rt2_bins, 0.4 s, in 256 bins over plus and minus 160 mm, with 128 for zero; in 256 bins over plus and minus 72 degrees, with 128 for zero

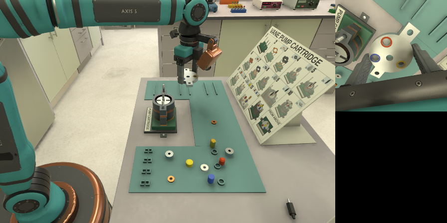R 676 251 137, 1 0 -100, 64 77 1, 76. Camera 609 -406 496, -1 78 -63, 100 0 -1

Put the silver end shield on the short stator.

0 77 78 136 128 128 125 96
